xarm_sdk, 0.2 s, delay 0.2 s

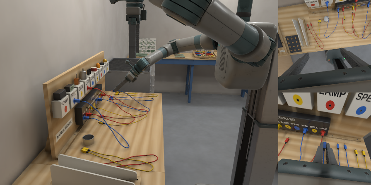R 715 -346 115, 71 0 -71, 0 -100 0, 12. L 531 227 457, 0 0 -100, 0 -100 0, 128. Base. Camera 439 1114 583, 8 -95 -31, -100 -8 1
right.set_servo_cartesian([715.3, -346.0, 114.9, -179.9, -45.2, 0.2])
right.set_gripper_position(78)
left.set_servo_cartesian([530.6, 226.8, 457.1, -179.9, 0.1, 0.1])
left.set_gripper_position(850)
base.move(0.0, 0.0, 0.0)

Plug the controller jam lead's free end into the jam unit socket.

right.set_servo_cartesian([710.9, -251.2, 177.4, -179.9, -45.0, 0.2])
right.set_gripper_position(0)
left.set_servo_cartesian([531.6, 227.4, 456.5, -180.0, 0.1, 0.1])
base.move(0.1, 0.0, 0.0)
